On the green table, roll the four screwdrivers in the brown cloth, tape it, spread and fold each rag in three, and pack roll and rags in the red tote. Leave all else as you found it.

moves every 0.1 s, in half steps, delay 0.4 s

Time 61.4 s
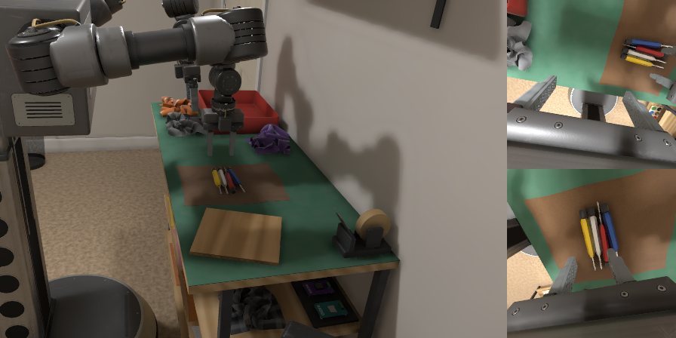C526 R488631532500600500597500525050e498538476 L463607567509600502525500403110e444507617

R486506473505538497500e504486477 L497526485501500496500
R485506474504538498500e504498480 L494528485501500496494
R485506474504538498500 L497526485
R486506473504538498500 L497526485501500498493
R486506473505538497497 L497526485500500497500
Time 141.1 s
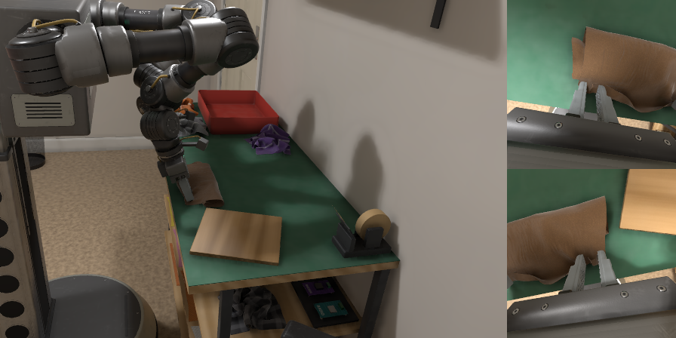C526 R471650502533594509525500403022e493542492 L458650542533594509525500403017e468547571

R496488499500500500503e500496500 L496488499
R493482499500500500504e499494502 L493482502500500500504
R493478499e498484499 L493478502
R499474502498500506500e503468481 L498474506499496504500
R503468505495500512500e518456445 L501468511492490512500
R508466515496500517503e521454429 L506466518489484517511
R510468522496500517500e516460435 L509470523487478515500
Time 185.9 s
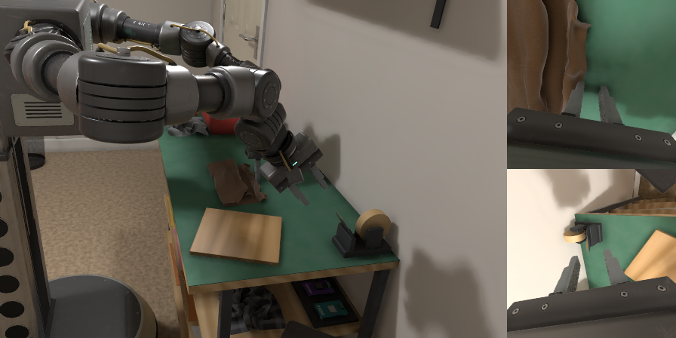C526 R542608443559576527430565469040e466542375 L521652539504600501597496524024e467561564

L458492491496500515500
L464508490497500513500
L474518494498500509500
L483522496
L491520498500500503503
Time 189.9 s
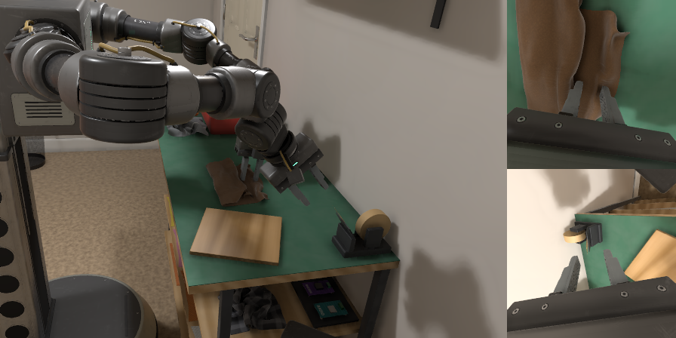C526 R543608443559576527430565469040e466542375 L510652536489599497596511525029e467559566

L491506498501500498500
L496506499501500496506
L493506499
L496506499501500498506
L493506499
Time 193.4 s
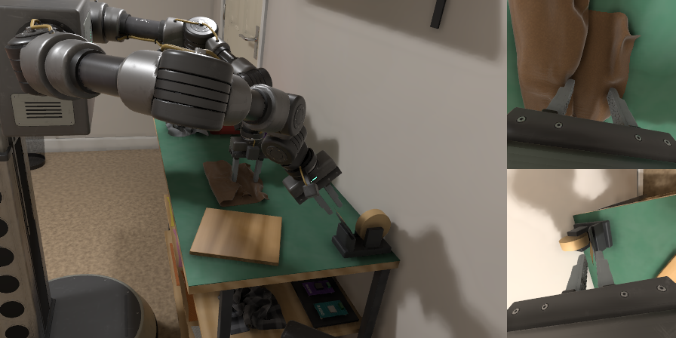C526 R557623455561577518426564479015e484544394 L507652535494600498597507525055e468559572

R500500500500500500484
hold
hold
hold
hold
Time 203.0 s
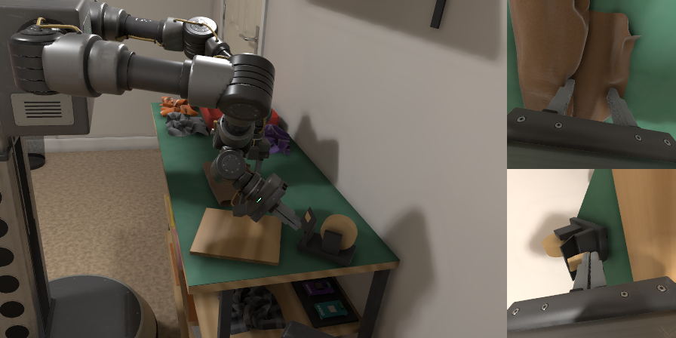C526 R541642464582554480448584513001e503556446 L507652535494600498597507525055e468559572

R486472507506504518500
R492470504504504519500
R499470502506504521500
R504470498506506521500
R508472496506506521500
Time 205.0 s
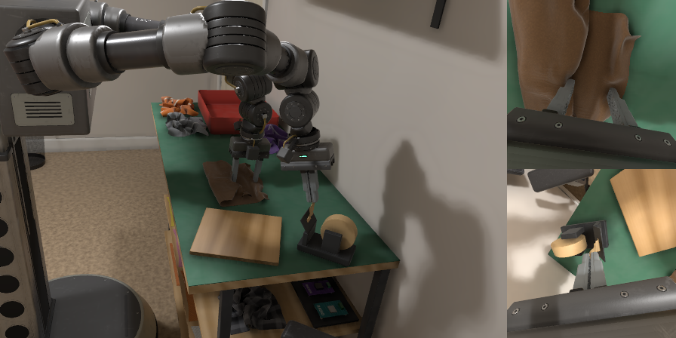C526 R546623461524597491410526535001e497531423 L507652535494600498597507525055e468559572

R507500498503500505500
hold
R501500498
hold
hold
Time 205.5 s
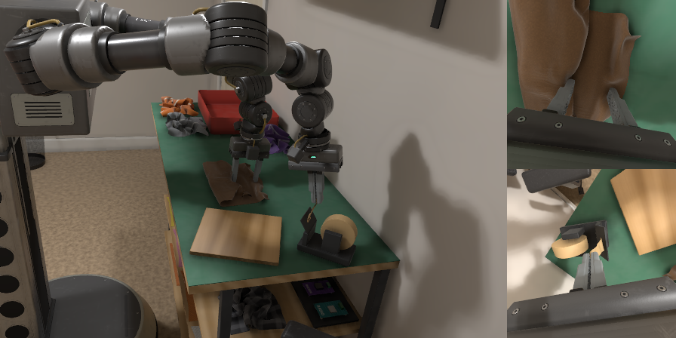C526 R548623461518598493409519536001e497532424 L507652535494600498597507525055e468559572

R503500500
R507498498
R508498496499500502500
R508498496
R507496498
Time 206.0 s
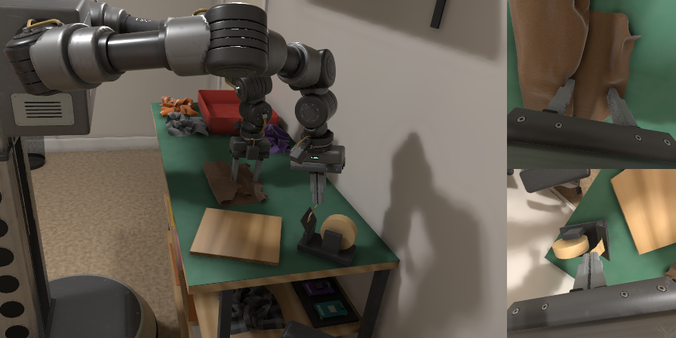C526 R549623460516598494408517536001e497532424 L507652535494600498597507525055e468559572

R507494498
R506492500
R503490500
R503488500
R503488500
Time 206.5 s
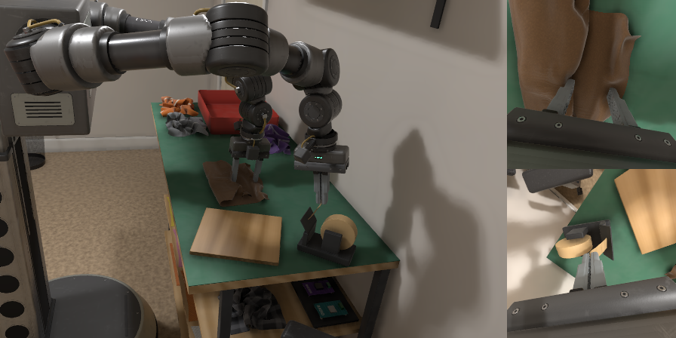C526 R551622459516599494408517536001e498532425 L507652535494600498597507525055e468559572

hold
hold
R500500500
hold
R500498500
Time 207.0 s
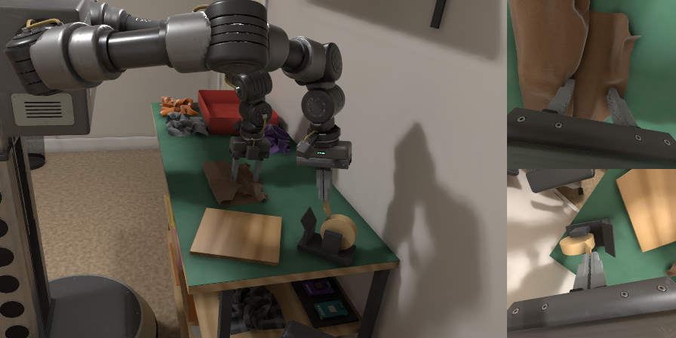C526 R551619459516599494408517536001e497531425 L507652535494600498597507525055e468559572

R499490502500496497500
R495480503498494496500
R486476507498492496500
R480478512498490496500e489474488
R470480517498486493500
R461482522498484493500
R455484525498484493500
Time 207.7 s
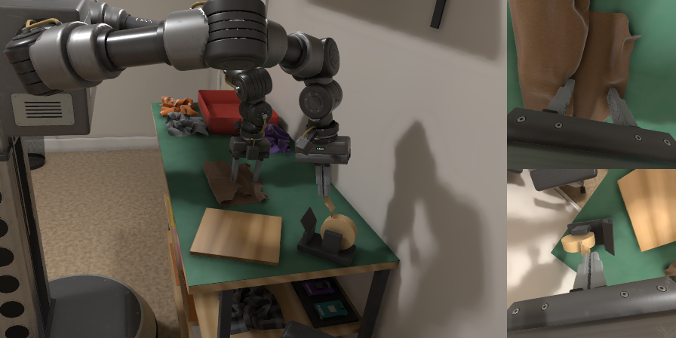C526 R551616459518598494408519533001e497529424 L507652535494600498597507525055e468559572

R457486524498486493500
R471492515498490496500
hold
hold
hold
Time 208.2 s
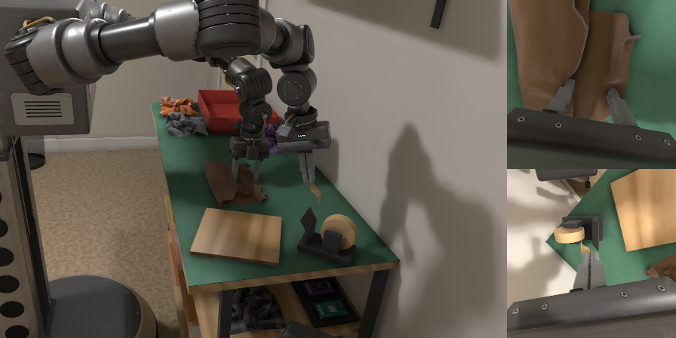C526 R542612464525597495406525522001e494524421 L507652535494600498597507525055e468559572

hold
hold
R496502505500498500500 L498504499
R475510521500492497500 L500498500500500500497
R452518538500484494500 L504492501501500498490
R440524546501478493500 L515490504502500494490
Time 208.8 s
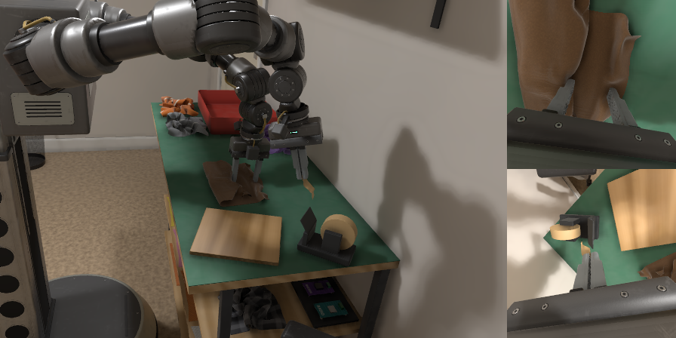C526 R539611466527596495405527518001e493523420 L507652535494600498597507525055e468558572

R437524546501478493500 L523490507502500491490
R438524545500480494500e508500528 L530494507501500493490
R440524546500480494500 L532500509500500494479
R437526546500480494500 L528506508501500496500
R437526546501480493500 L520508507501500498493
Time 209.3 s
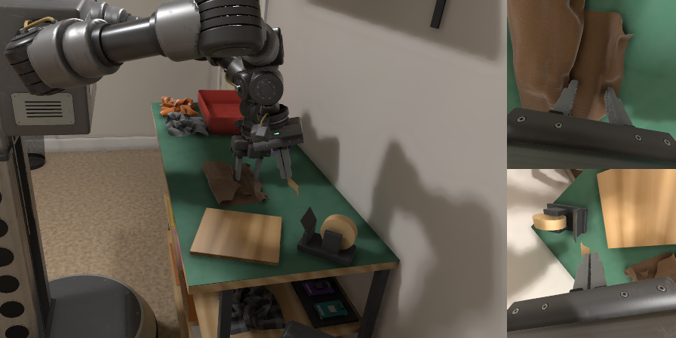C526 R529615473531595499405531506001e494524421 L509651536496600499597504525045e468558572

R437526544501482493500 L512508502
R438526542501482493500 L504508501
R437526544501482493500 L500510500
R441524542502482494500 L500508500
R461516527501488496500e506506552
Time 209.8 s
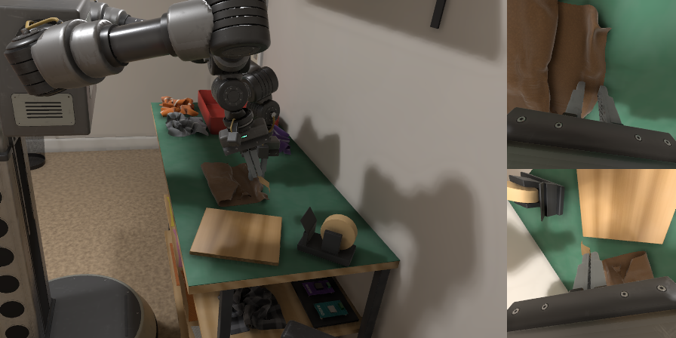C526 R512621485537593505408538489001e497525430 L516652538500600500597500525023e467559568

R488506508
L500504500
hold
hold
hold
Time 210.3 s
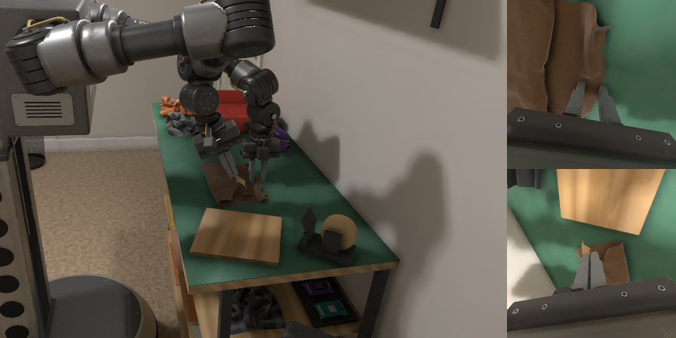C526 R499627494541590511412543478001e500529447 L516653538500600500597500525022e467560567

R502500501
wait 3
L497504500500500500495
L496504499500500500490
L494504498500500500490
L494504498499500502497
L493504499
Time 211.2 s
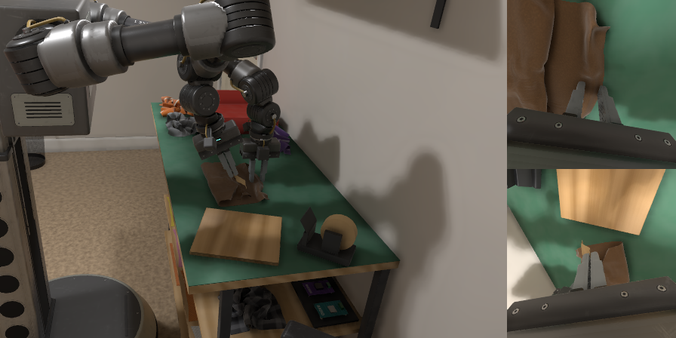C526 R499627494541590511412543478001e500528448 L516653538500600500597500525022e467560567

L493504499500500500495
L491504498
L491504498499500502497
hold
L494504498499500502505
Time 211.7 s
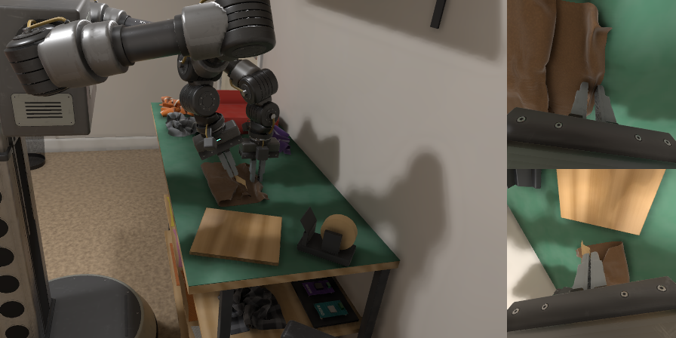C526 R499627494541590511412543478001e500528448 L516653537500600500597500525011e467560568

hold
hold
L496504499502500501495
hold
hold
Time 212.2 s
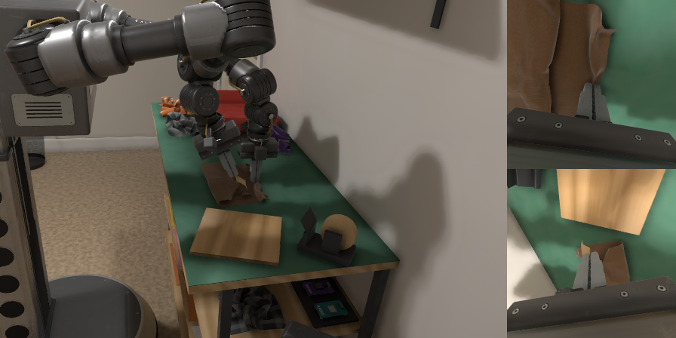C526 R499627494541590511412543478001e500528448 L515653537500600500597500525002e467560570

hold
hold
hold
L497492500
L494482500
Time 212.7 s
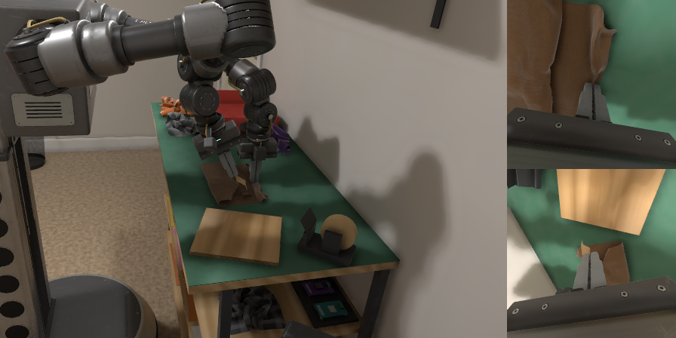C526 R499627494541590511412543478001e500528448 L514653537500600500597500525002e467559569

L494474500
L493472499
L490470497
R500500500 L484472497
L481474497
L481476497
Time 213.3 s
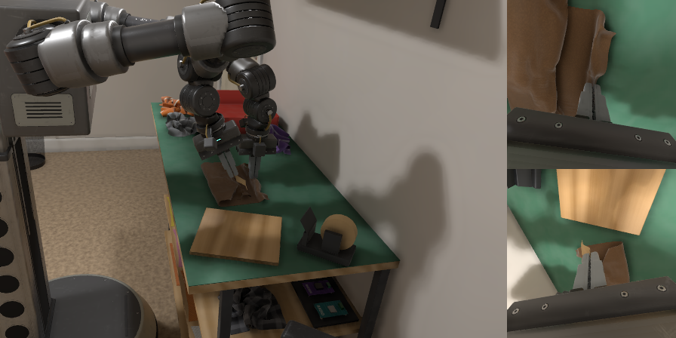C526 R499627494541590511412543478001e500528448 L513649537500600500597500525002e468557571

L477480496
L475482495
L474486494e500484516
L472490492e500476516
L471494494e498474512
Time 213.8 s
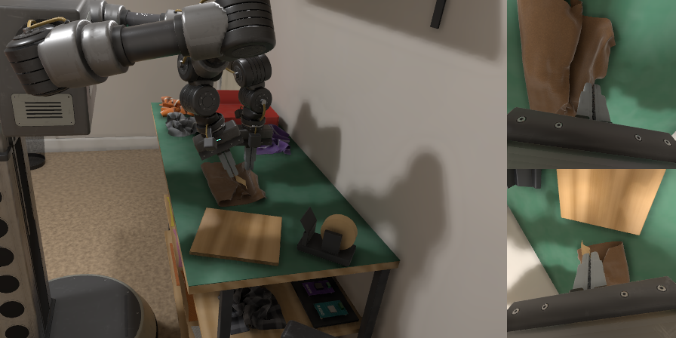C526 R499627494541590511412543478001e500528448 L509642536500600500597500525002e468552575

L470498493
L470502493
L470506493
L471510494
L474512494
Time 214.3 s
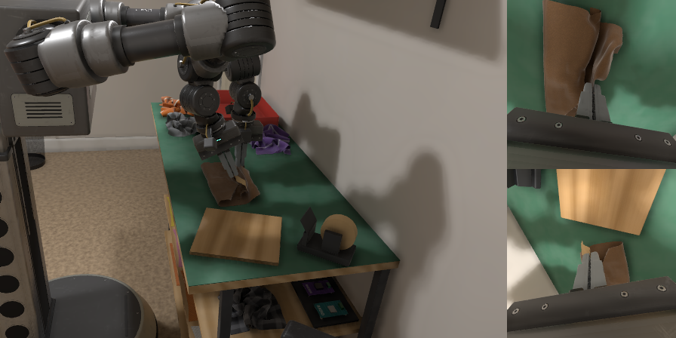C526 R499627494541591511412543478001e500529448 L502639534500600500597500525002e467547579

L474514494
L477516493
L481516494
L483514496
L483514496
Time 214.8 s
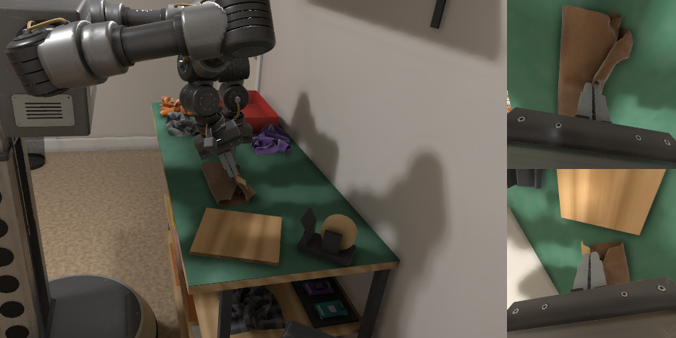C526 R499627494541590511412543478001e500528447 L494641532500600500597500525002e467548581

L484514497
L491510498
hold
hold
hold
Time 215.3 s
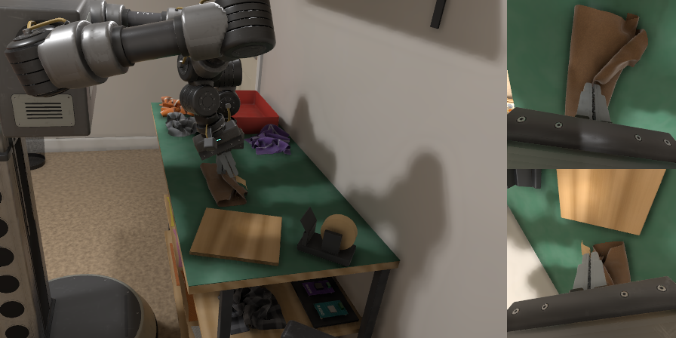C526 R499627494541590511412543478001e500528447 L489646531500600500597500525002e467551582

L496500499500500497500
L491502498500500494500
L488502498501500493500
L488502498502500494500
L491504498502500494500
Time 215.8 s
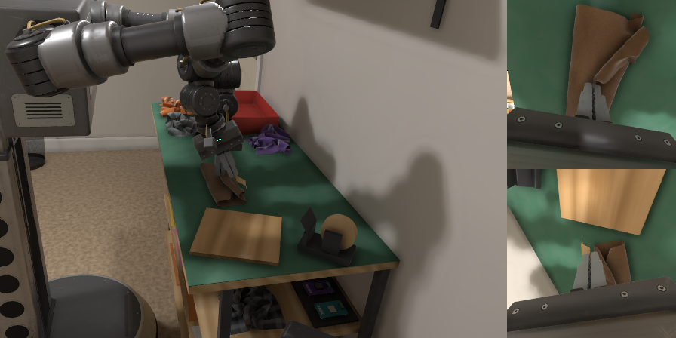C526 R499627494541590511412543478001e500528448 L488646531500600500597500525002e468552582

L493506496502500494500
L494506498501500496500
L493506499501500496500
L497506500
hold
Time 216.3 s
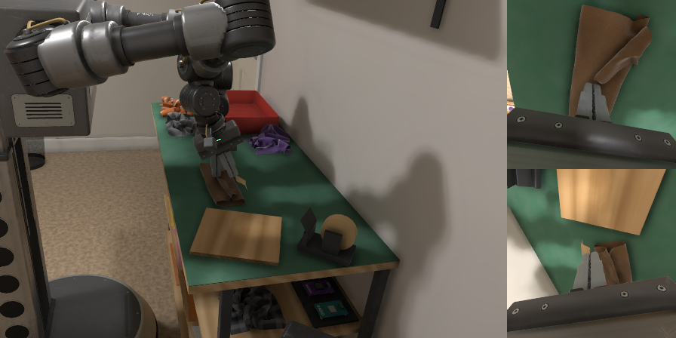C526 R499627494541590511412543478001e500528448 L486647530506600501597494525002e467552582

L500504500
hold
hold
hold
L506502502
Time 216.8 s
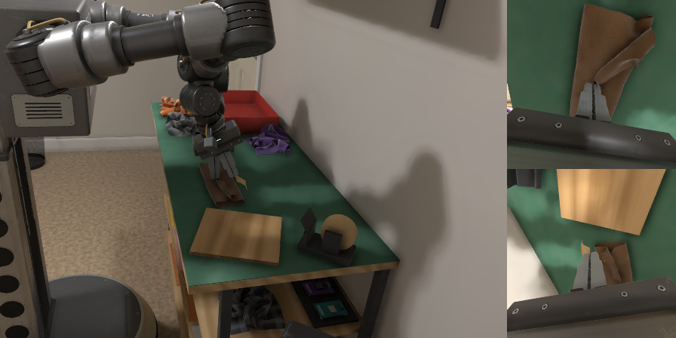C526 R499627494541590511412543478001e500528448 L485649530508600502596491525002e468553582

L510502503
L515502504
L515502504
L515502504
L515500504
L515500504
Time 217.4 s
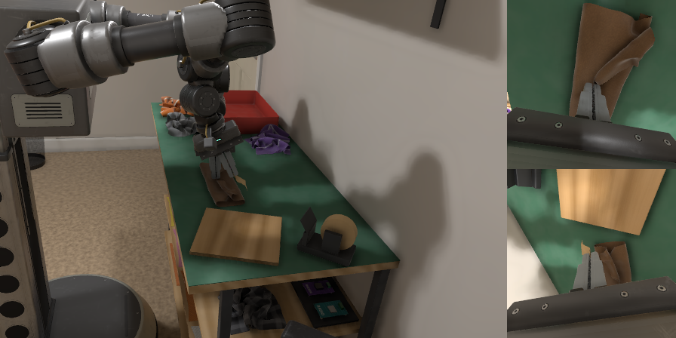C526 R499627494541590511412543478001e500529448 L486649530508600502596491525002e468553582

L515502504
L515502504
L515500504e501496498
L515502504e503492497
L513502503
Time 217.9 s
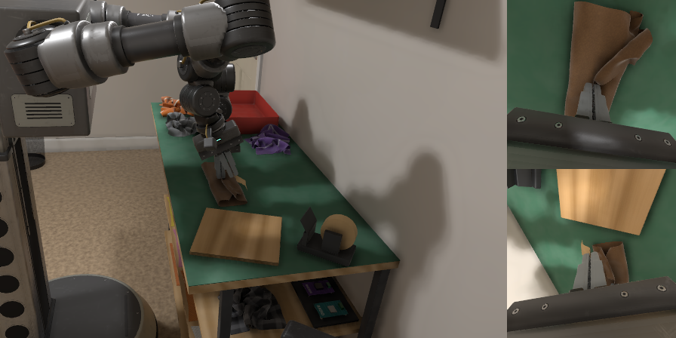C526 R499627494541590511412543478001e500529448 L490649531508600502596492525002e468553582

L509502502
hold
hold
hold
hold
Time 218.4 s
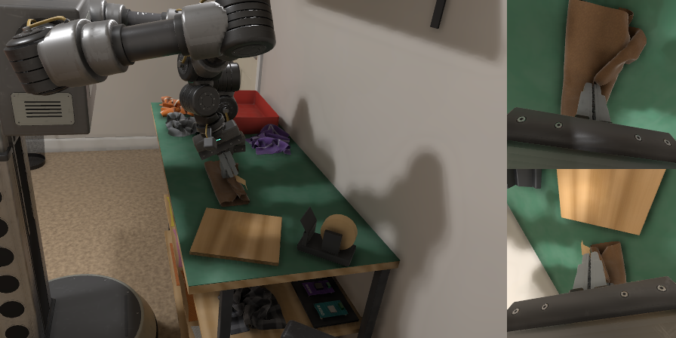C526 R499627494541590511412543478001e500528448 L493648532508600502596491525002e468552581

hold
hold
L500502500497500513510
L500500500494500526508
L497500500491500529500
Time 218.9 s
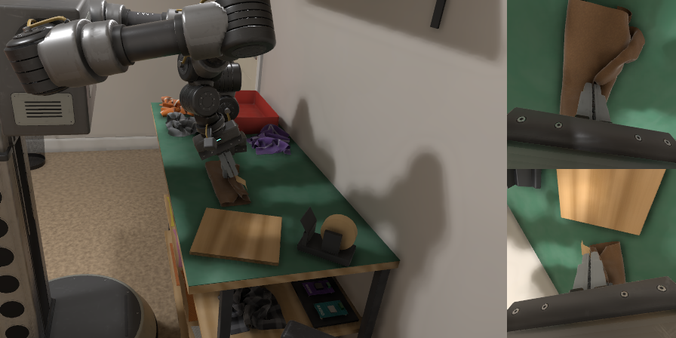C526 R499627494541590511412543478001e500528448 L494649532508600502596491525002e468552581

L494500498493500523516
L490500497496500515500
L485500496499500507524
L485500496
L487500497500500500518
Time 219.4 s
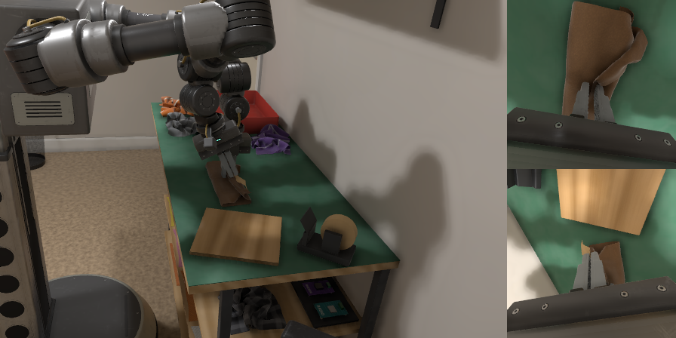C526 R499627494541590511412543478001e500528448 L494648532497600499597503525010e468553580

L487502497501500496500
L487504497501500493508
L486504498503500490500
L488506498504500485500
L493506499505500478500
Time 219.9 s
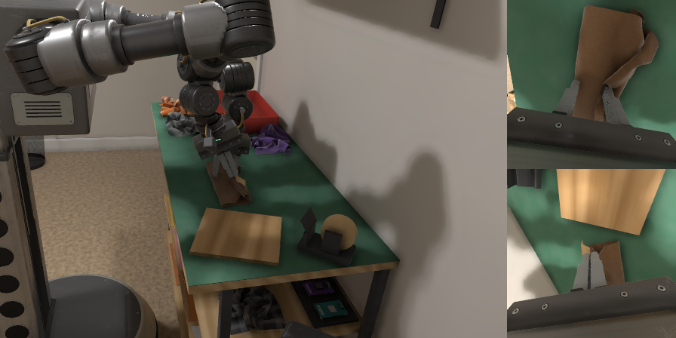C526 R499627494541590511412543478001e500528448 L491648531488599497596512525045e468554580

L497508500505500475496
L500506500505500478500
L501504498506500481489
L500504500503500487500
L497502500502500491494
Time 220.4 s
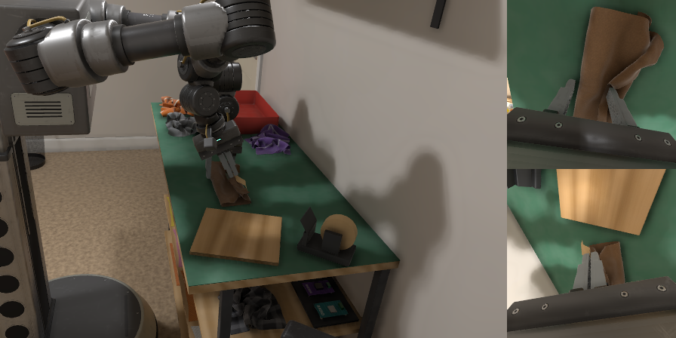C526 R499627494541590511412543478001e500528448 L488648531498600500597502525053e468554582

L497500500501500493500
L496500499501500493492
L496500499502500491500
L494500498504500493495
L494502498502500491500
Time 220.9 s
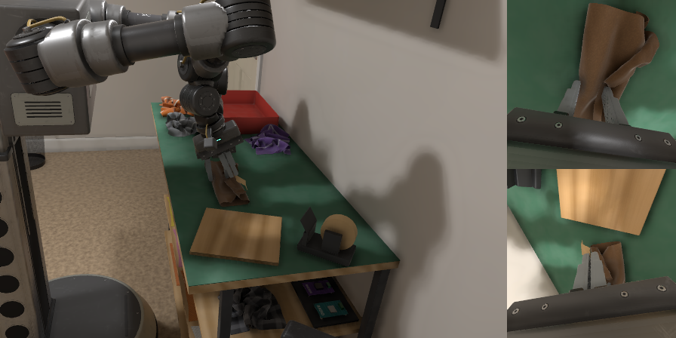C526 R499627494541590511412543478001e500528448 L488650531516599504595484525036e468554581

L494502498503500490497
L493500499503500490500
L496502499502500488500
hold
hold
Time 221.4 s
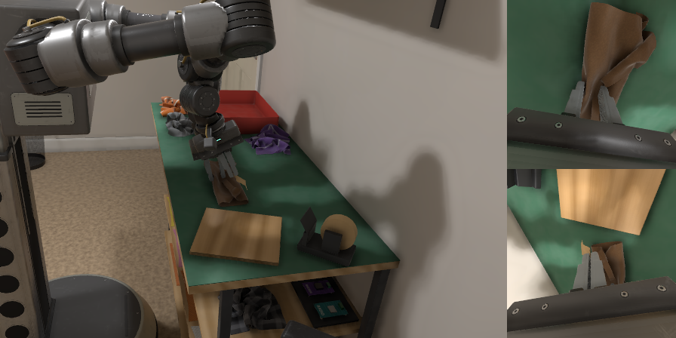C526 R499627494541590511412543478001e500528448 L487649530524597506594476524025e468554580

hold
hold
L500500500499500510500e502494504
L502500501496500520497
L506500502494500529500
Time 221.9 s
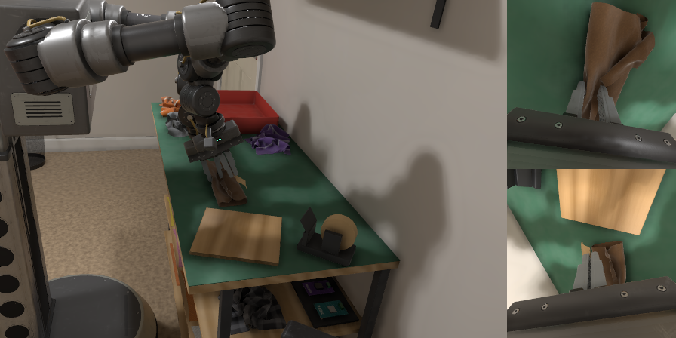C526 R499627494541590511412543478001e500528448 L486649530531595507592469524022e468554578

L509498505491500532494
L512498505490500533500
L516498503493500530497
L519498503493500523500
L522500505496500515495
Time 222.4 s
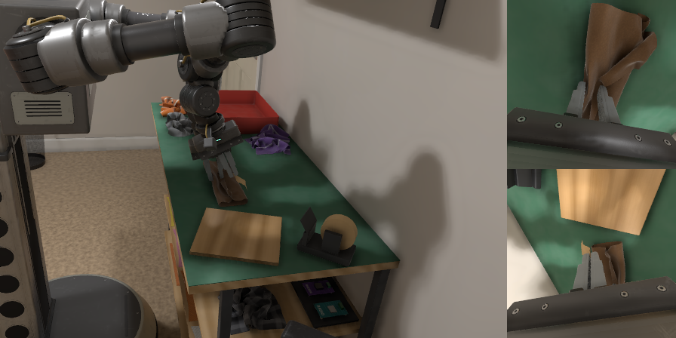C526 R499627494541590511412543478001e500528448 L486649530519598505595481524020e468553580

L520502507
R499500504 L516502506497500500500
R493502520503498497500 L510502503485500496500
R488504539507498495500 L504500501474498494500
R485506552507496495500 L500500503467498493500
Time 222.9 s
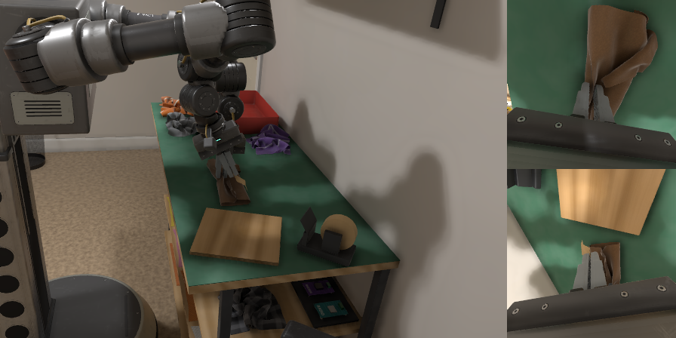C526 R499627494541590511412543478001e500528448 L490648531496600499597504525009e468554581

R485506555508496494500 L500500503464498490500e481522594
R486506551508498494500 L499500502464498490500
R484506547508498494500 L497500500465498492500
R487504544505498494500 L499500502465498492500
R488506542501498496500e484502568 L499500502465498492500
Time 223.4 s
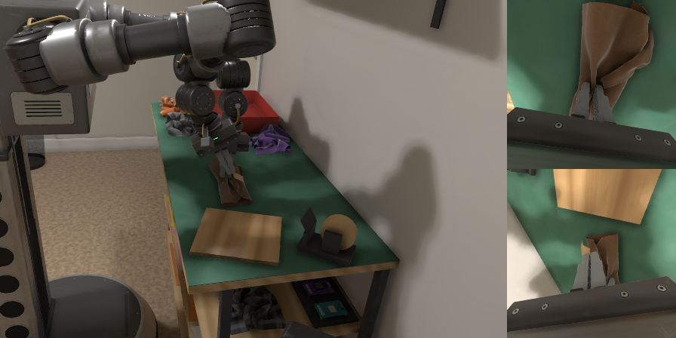C526 R498628500543589514414545478001e500530455 L493648532497599486597506525009e466557593

R488508542501500496500e479488571 L499500502465498492500
R488508539501500496500e475480570 L499500502465498492500
R489506538501500496500e474488565 L499500502464498490500
R490506536501500496500 L499500502465498492500
R495504522 L499500502480498496500
